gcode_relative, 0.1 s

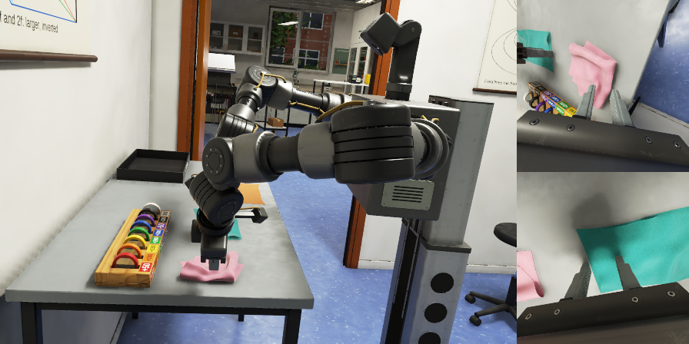R 493 48 15, 1 -2 -100, 19 -98 2, 43. L 475 319 70, 3 -55 -84, -6 83 -55, 27. Base. Camera 406 1113 464, -1 -97 -25, -100 -1 9

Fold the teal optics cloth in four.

T1 G91 G1 X-0.3 Y-0.1 Z-1.9
